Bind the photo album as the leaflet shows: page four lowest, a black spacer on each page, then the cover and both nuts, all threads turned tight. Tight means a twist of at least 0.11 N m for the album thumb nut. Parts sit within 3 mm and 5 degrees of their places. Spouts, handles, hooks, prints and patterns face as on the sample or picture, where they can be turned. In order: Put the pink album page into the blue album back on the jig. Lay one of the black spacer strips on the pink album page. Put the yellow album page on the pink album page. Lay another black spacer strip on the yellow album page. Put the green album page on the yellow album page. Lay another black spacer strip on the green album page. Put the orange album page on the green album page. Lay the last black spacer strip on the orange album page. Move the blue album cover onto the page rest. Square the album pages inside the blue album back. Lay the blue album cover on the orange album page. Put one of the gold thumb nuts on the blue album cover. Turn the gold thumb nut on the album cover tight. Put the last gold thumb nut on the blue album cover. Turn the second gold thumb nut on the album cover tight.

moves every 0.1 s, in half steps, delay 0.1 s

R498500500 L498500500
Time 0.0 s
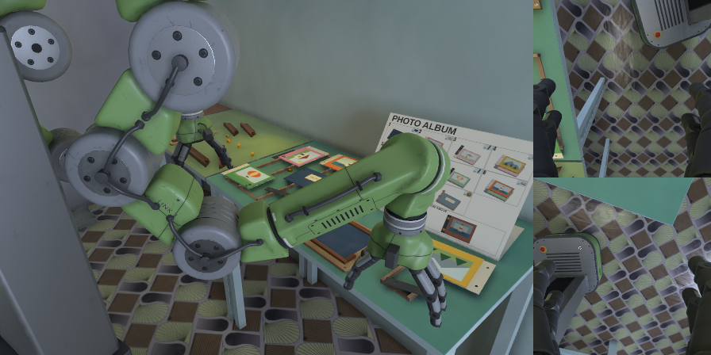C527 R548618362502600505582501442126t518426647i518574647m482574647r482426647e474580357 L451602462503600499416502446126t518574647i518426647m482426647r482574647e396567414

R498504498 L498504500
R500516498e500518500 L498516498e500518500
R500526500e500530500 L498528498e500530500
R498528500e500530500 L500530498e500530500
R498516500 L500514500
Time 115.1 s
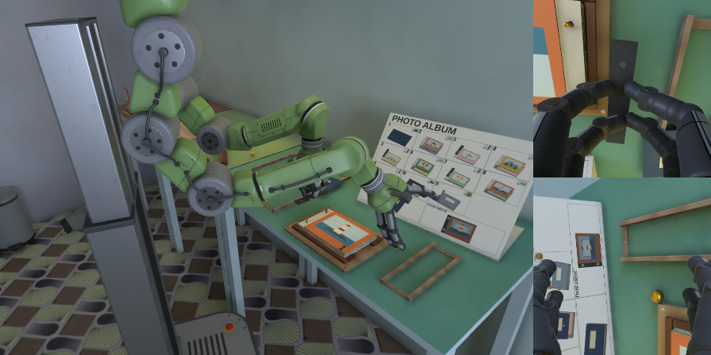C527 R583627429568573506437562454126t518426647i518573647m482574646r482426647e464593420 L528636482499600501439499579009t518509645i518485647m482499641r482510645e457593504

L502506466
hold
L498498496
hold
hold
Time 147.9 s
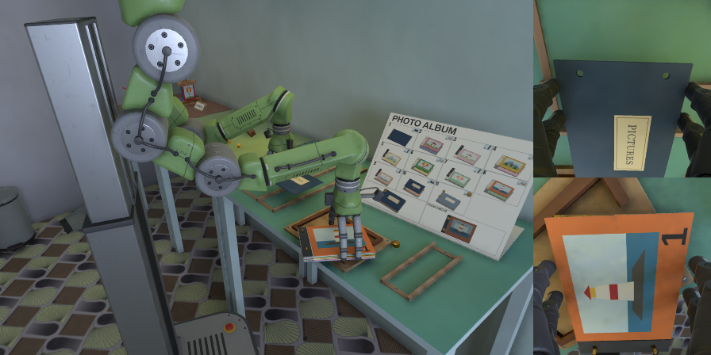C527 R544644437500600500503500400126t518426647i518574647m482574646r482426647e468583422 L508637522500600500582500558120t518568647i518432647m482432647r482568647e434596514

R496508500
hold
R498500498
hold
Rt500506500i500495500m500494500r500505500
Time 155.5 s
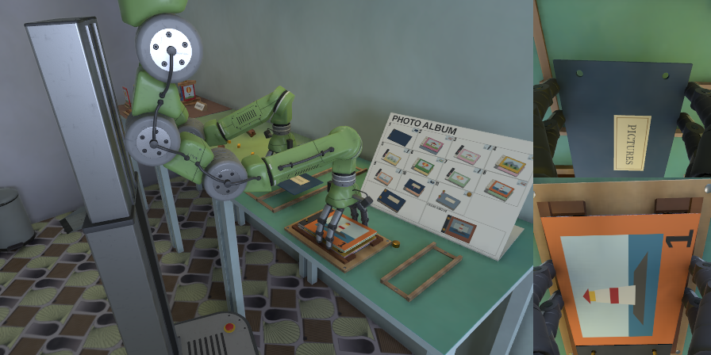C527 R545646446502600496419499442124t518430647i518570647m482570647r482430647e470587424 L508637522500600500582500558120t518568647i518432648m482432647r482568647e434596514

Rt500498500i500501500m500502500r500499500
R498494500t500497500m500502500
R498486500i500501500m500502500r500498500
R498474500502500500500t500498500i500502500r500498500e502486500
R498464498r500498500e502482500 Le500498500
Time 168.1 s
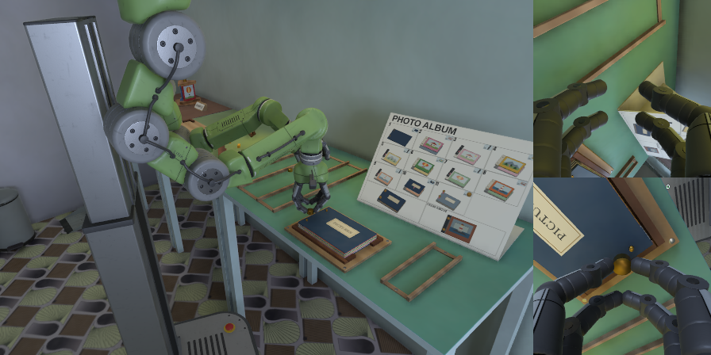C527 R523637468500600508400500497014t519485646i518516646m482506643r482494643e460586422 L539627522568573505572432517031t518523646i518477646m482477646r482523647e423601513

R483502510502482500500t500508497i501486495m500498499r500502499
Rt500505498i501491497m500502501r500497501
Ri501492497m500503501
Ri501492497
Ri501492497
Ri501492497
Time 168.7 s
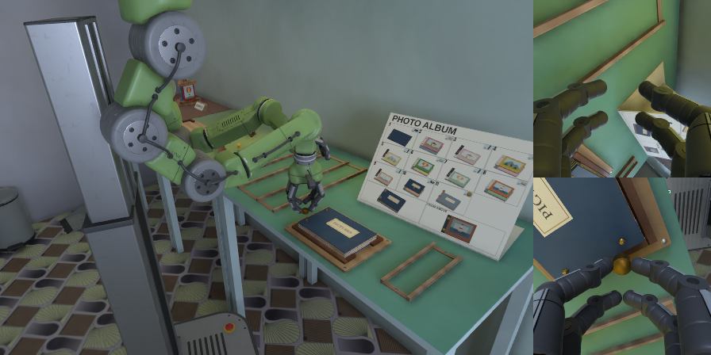C527 R521638470499600509401500486015t519485646i518516646m482509644r482491644e458586421 L539627522568573505572432517031t518523646i518477646m482477646r482523647e423601513

R498500498
Ri501492497
R500500498i501491497
Ri501491497
Ri501491497
Ri501492497
R498500496i501492497
R499500490i501491497
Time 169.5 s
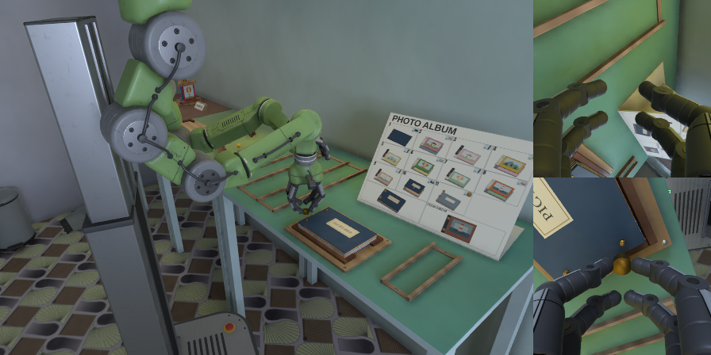C527 R521638470499600509401500486015t519485646i518516646m482509644r482491644e458586421 L539627522568573505572432517031t518523646i518477646m482477646r482523647e423601513

R500502484i502491497
R500502482i502491497
R500504482i502491497
R499504488i502491497
R498504496i502491497
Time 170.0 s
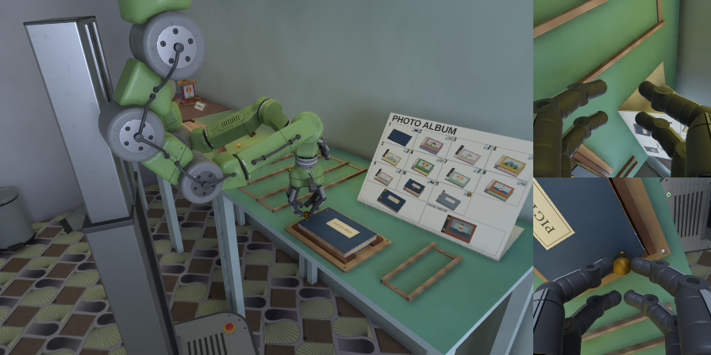C527 R521639466499600510401500486015t519485646i518516646m482509644r482491644e457586420 L539627522568573505572432517031t518523646i518477646m482477646r482523647e423601513

R498506500i502491497
R498508500i502491497
R498510500i502491497
R498510498i502491497
R498506498i502491497
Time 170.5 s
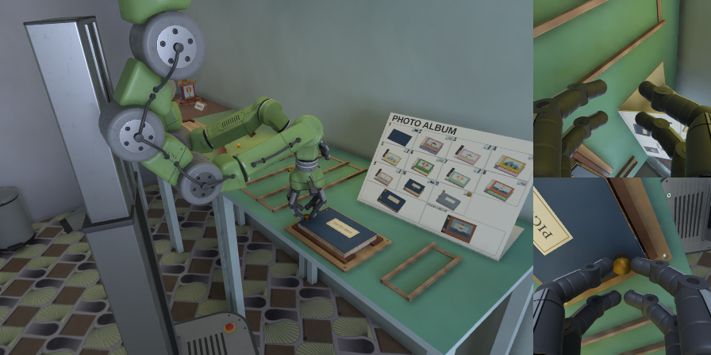C527 R521641466499600509401500486015t519485646i518516646m482509644r482491644e456586420 L539627522568573505572432517031t518523646i518477646m482477646r482523647e423601513

R498502498i502492497
R498502500i502490497m500499500r500501500
Rt500507497i502489496m500497499r500502499
Rt500509497i502487495m500495498r500504498
Rt500510497i502485495m500495498r500505498
R500502498502506500500t500511495i502483493m500493497r500507497
R502502500500524500500i502483493
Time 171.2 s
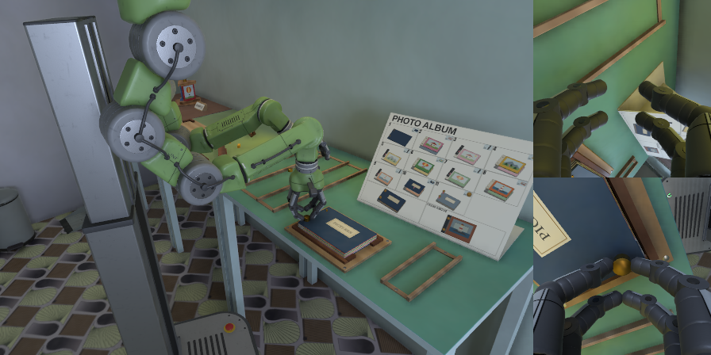C527 R521642466499600509401500486015t519485646i518516646m482507643r482493643e456587420 L539627522568573505572432517031t518523646i518477646m482477646r482523647e423601513

R504502500500546500500i502483493
R508500497500572500500t500511496i502483494
R510500495500592500500i502483494e498504500 Le500502500
R511500493498602500500i502483494
R509500491500602500500i502483494
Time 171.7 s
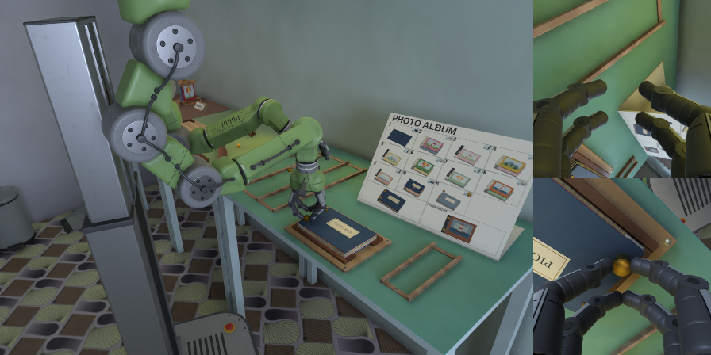C527 R523642465503600509406500534014t518485646i518516646m482506643r482494643e456588420 L539627522568573505572432517031t518523646i518477646m482477646r482523647e423601513

R507500489500602500500i502483494
R505500487500602500500i502483494
R503500488500600500500i502483493
R501500486500602500500i502483493
R499500486500602500500i502483493
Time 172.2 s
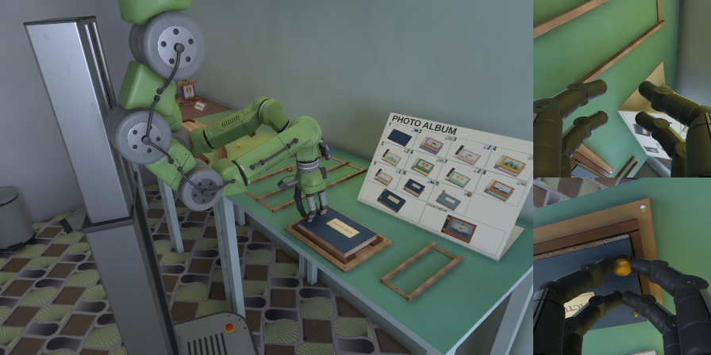C527 R526642463508600503469500595014t518485646i518515646m482506643r482494643e456590420 L539627522568573505572432517031t518523646i518477646m482477646r482523647e423601513

R497500486500602500500i502483493
R495500486500600500500i502483493
R491500487500600500500i503483493
R489500489500600500500i503483493
R489500491500600500500i503483493
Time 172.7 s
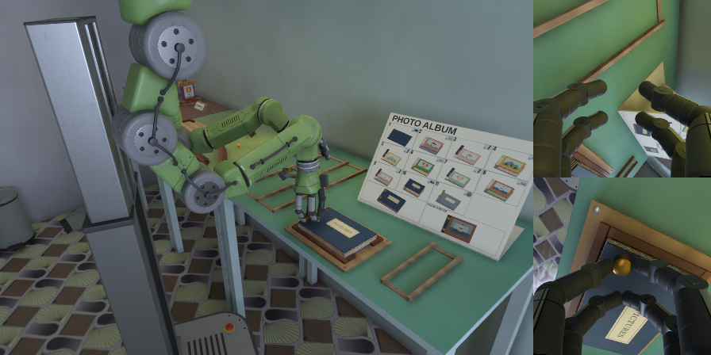C527 R525642459507600495555500583014t518485646i518515646m482506643r482494643e457593421 L539627522568573505572432517031t518523646i518477646m482477646r482523647e423601513

R487500491500602500500i503483493
R485500493500596500500i503483493
R488500497500578500500i503483493
R490500499500554500500t500507497i502489496m500496498r500504498
R496498498500528500500t500502500i500497500m500499500r500501500
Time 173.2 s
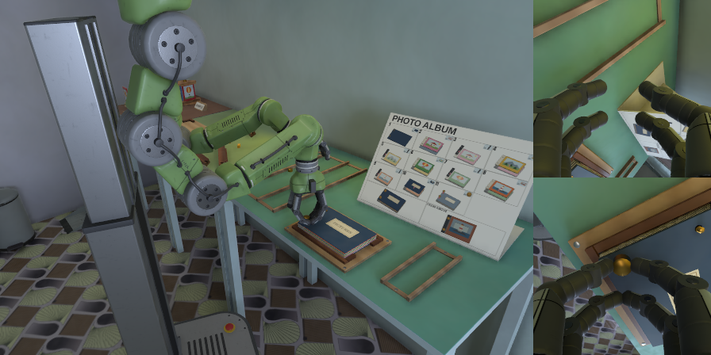C527 R522642457501600492599500515014t518485646i518515646m482506643r482494643e458594421 L539627522568573505572432517031t518523646i518477646m482477646r482523647e423601513

R500498498500502500500t500499500i500501500m500501500r500499500
R504498500500472500500t500499500i500501500m500502500r500498500
R506498501500444500500t500499500i500502500m500502500r500498500
R510498503500414500500t500498500i500503500m500503500r500497500e496486498 Le500502500
R513498505500392500500t500497499i500504499m500503500r500497500
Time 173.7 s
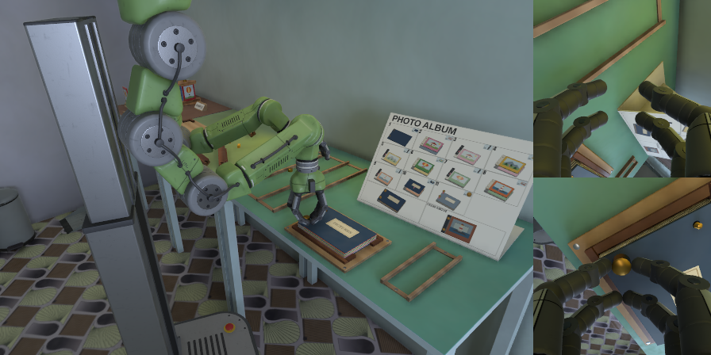C527 R522642457502600492598500522018t518483647i518517647m482508643r482492643e458594421 L539627522568573505572432517031t518523646i518477646m482477646r482523647e423601513

R511498509500384498500t500497499i500502500
R509498511500382498500i500501500m500505501r500495501
R505498514500384500500m500507502r500493502
R503498514500382500500m500508503r500493503
R500500516500382500500r500494502
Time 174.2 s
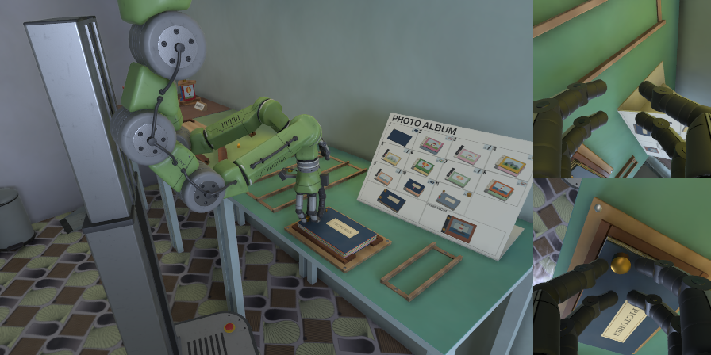C527 R526641460508600497534500594025t518479646i518520647m482513644r482486644e457592421 L539627522568573505572432517031t518523646i518477646m482477646r482523647e423601513

R497500514500382500500m500504502r500496502
R493498515500382500500
R489498513500382500500
R487498511502382500500m500501500
R485498510502382500500e498482498 Le500502500
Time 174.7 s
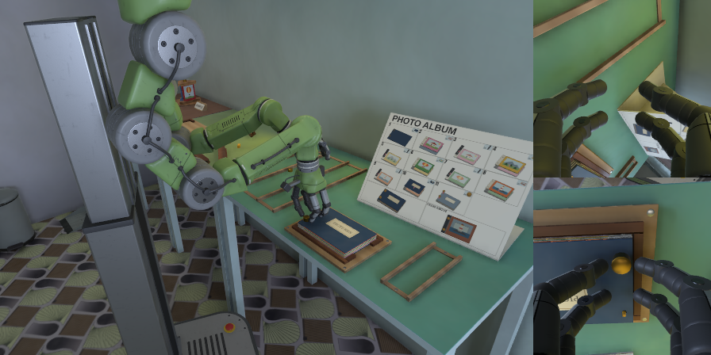C527 R525641464506600505435500576025t518479646i518520647m482520647r482480646e457590420 L539627522568573505572432517031t518523646i518477646m482477646r482523647e423601513

R483500506500382500500e498480498 Le500504500
R482500502500382498500e500480500 Le502504500
R482500500500384500500
R481498496500382500500
R483498492500382500500
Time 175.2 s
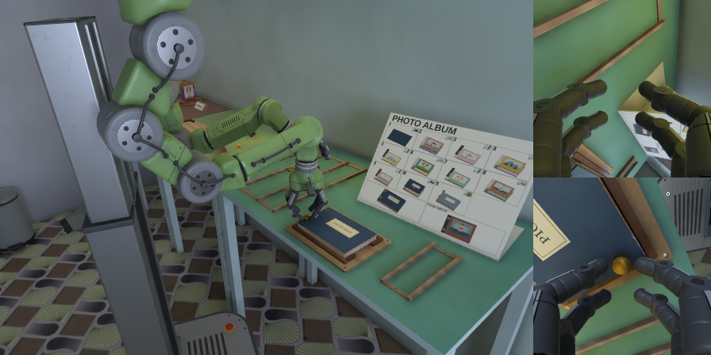C527 R521642466498600508402500481025t518479646i518520647m482520647r482480647e456585420 L539627522568573505572432517031t518523646i518477646m482477646r482523647e423602513

R485500490500382500500
R489500487500382500500
R490500485500382500500
R494500485500382500500
R496500484500388500500t500503501i500496500m500496500r500504500
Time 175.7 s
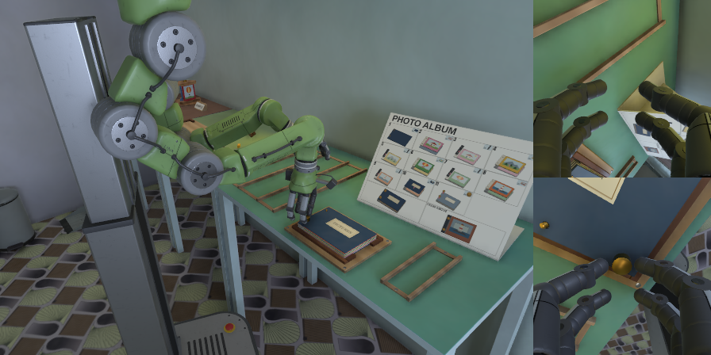C527 R518642463492600502468500405025t518479646i518520647m482520647r482480647e457580421 L539627522568573505572432517031t518523646i518477646m482477646r482523647e423602513

R499500488500410500500t500504501i500495500m500495500r500505500
R499498490500438500500t500504500i500495500m500495500r500505500
R499498494500468500500t500506500i500498500m500495500r500504500
Rt500503498i500495498m500496498r500504498
Rt500507497i500489496m500491496r500509496
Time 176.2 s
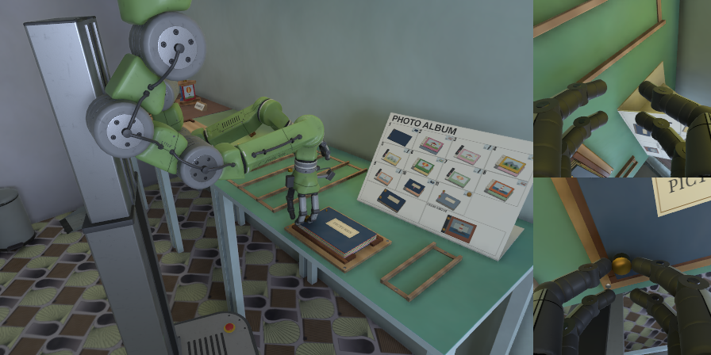C527 R517642460492600497535500406018t518483647i518517647m482515647r482485647e457577421 L539627522568573505572432517031t518523646i518477646m482477646r482523647e423602513

Rt500511495i500483493m500486494r500514494
R498498500502506500500
R496498504502528500500t500512496i500484494r500508497
R497498506500556500500m500493497r500507497
R497498510500586500500t500509497i500487495m500496499r500504499
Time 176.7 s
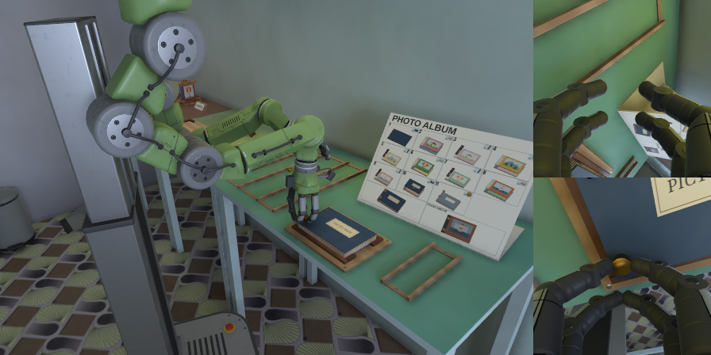C527 R517642460492600498529500404015t518485646i518515646m482506643r482494643e457578421 L539627522568573505572432517031t518523646i518477646m482477646r482523647e423602513

R499498514500606498500t500508497i500489496m500498499r500502499
R502500516500616500500e498516498
R506498515500618500500t500509496i500487495m500496498r500504498e498512498
R509498511500618500500t500510496i500485494m500494498r500506498 Le500498500
R511498509500618500500t500511495i500483493m500493497r500507497
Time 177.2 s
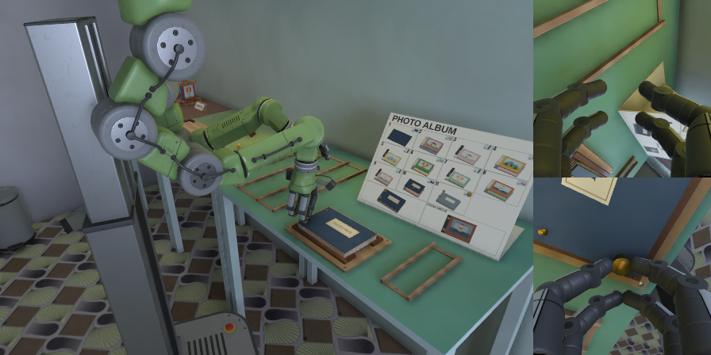C527 R518642464493600505442500419015t518485646i518515646m482507643r482493643e457582421 L539627522568573505572433517031t518523646i518477646m482477646r482523647e423602513

R513500507500618500500
R513500505500618500500r500507497
R514498501500618500500
R514498497500618500500t500511496
R513498493500618500500
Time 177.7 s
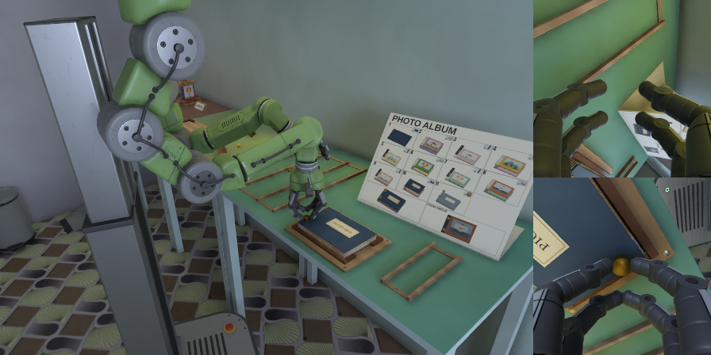C527 R522642466501600509400500510014t518485646i518515646m482506643r482494643e456586420 L539627522568573505572432517031t518523646i518477646m482477646r482523647e423602513

R511498491500618500500
R509498489500620500500
R507500485500618500500
R504500483500618500500
R500498484500618500500
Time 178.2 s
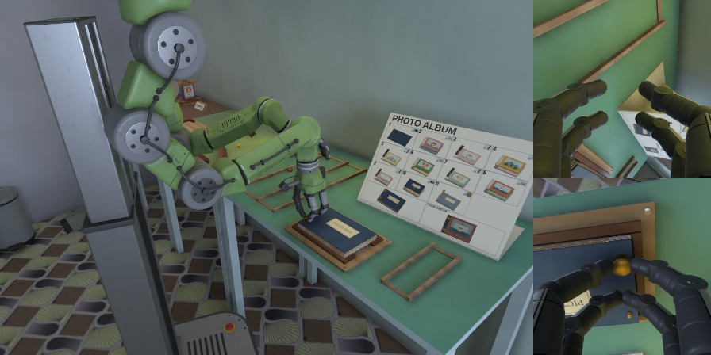C527 R525642463508600504460500592014t518485646i518515646m482506643r482494643e456590420 L539627522568573505572432517031t518523646i518477646m482477646r482523647e423602513

R498498482500618500500
R494500483500618500500
R490500485500618500500
R489498487500618500500
R485498490500618500500
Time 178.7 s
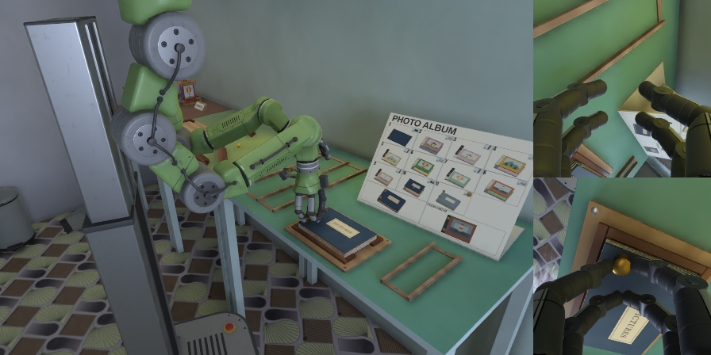C527 R525642459507600495559500581014t518485646i518515646m482506643r482494643e457592421 L539627522568573505572432517031t518523646i518477646m482477646r482523647e423602513

R485500492500612500500
R487500495500590500500
R490498497500564500500t500507497i500489496m500495498r500505498
R494498499500532500500t500502499i500497499m500499499r500501499
R498498498500510500500t500499500i500501500m500501500r500499500
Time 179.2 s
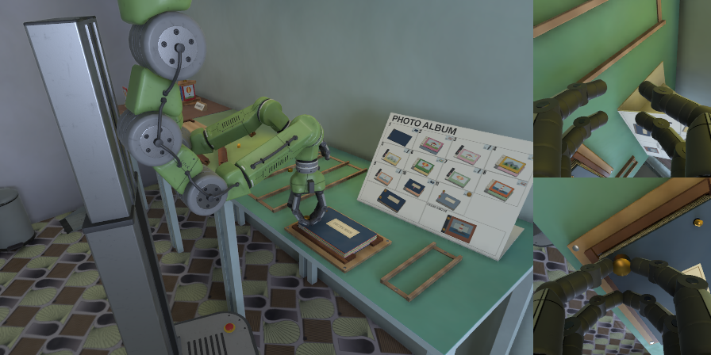C527 R522642457501600492600500507014t518485646i518515646m482506643r482494643e458594421 L539627522568573505572432517031t518523646i518477646m482477646r482523647e423602513

Rt500499500i500501500m500502500r500498500
R498498500t500498500i500502500m500502500r500498500
Rt500498500i500502500m500503500r500497500
Rt500496499i500504499m500504500r500496500
Rt500498500i500503500m500506501r500494501
Ri500502500m500508502r500492502
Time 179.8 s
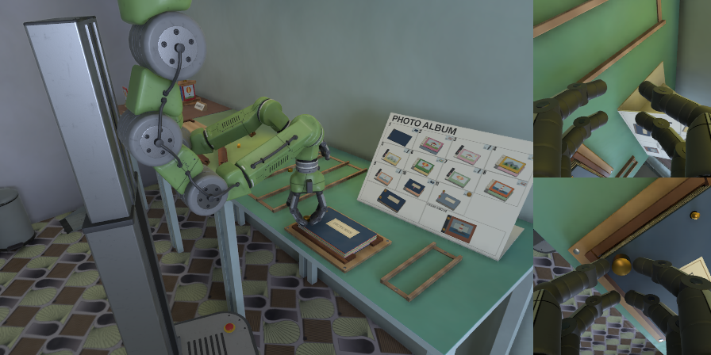C527 R522642457500600491600500503023t518480646i518519646m482511644r482490643e458594421 L539627522568573505572432517031t518523646i518477646m482477646r482523647e423602513

Rm500507502r500492502
R500498498500494500500m500506502r500494502
R502498500500472500500
R506498501500446500500r500498501
R508498503500414500500m500502501
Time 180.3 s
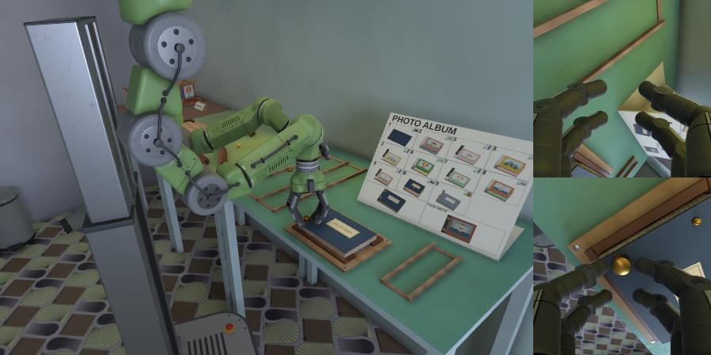C527 R522642457501600492599500516025t518480647i518520646m482519646r482481646e458594421 L539627522568573505572432517031t518523646i518477646m482477646r482523647e423602513

R511500505500394500500
R511500509500384500500e494486497 Le500502500
R509500511500382500500
R505498514500382500500
R503498514500382500500
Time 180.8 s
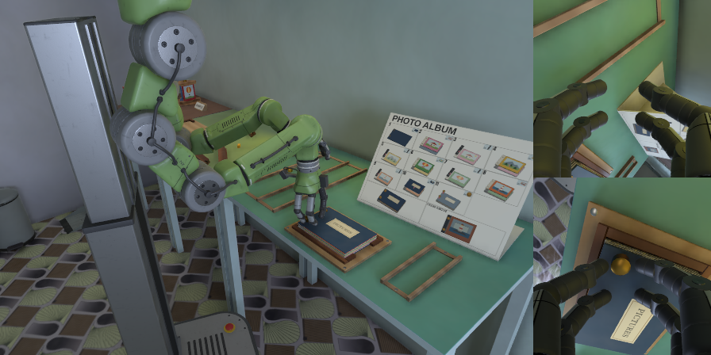C527 R525642460507600496543500590025t518480647i518520646m482520647r482480646e457592421 L539627522568573505572432517031t518523646i518477646m482477646r482523647e423602513

R502498516500384500500r500499500
R497500514502382500500
R492500515502382500500
R489498513500382498500
R487498511500382498500
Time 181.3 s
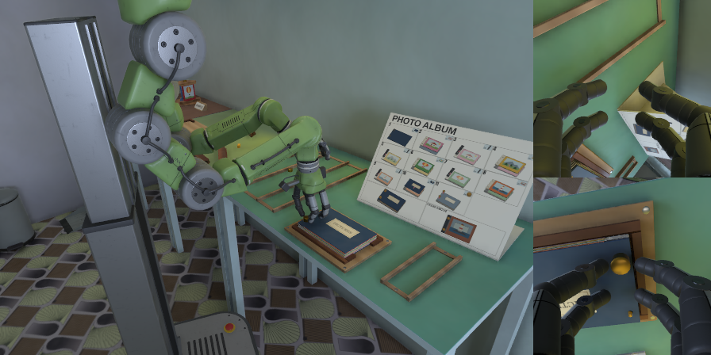C527 R525642464506600505435500576025t518480647i518520646m482521647r482479646e456589420 L539627522568573505572432517031t518523646i518477646m482477646r482523647e423602513

R485500508500384500500
R485498506500382500500
R482498504500382500500e502478500 Le500502500
R482498500500382500500
R481500496500382500500
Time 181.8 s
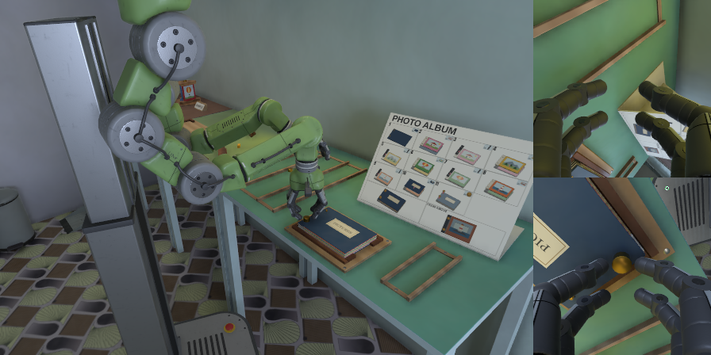C527 R521642466499600508400500492025t518480647i518520646m482521647r482479646e456586420 L539627522568573505572433517031t518523646i518477646m482477646r482523647e423602513

R483500492500382500500
R485500490500382500500
R489500487500382500500
R490500485500382500500
R494500485500382500500
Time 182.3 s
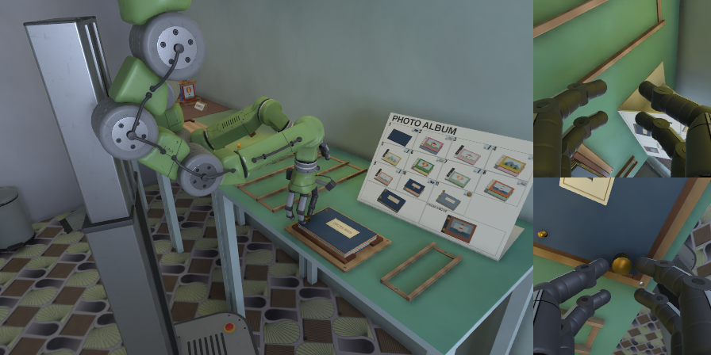C527 R518642463492600503457500410025t518480647i518520646m482521647r482479646e457581421 L539627522568573505572432517031t518523646i518477646m482477646r482523647e423602513

R496500484500390500500t500504500i500496500m500495500r500503500
R497498488500410500500t500505500i500495500m500494500r500504500
R499498490500436500500t500505500r500504500
R499498494500468500500t500504500i500499500m500496500r500504500
R500500498500490500500t501500500r500504500
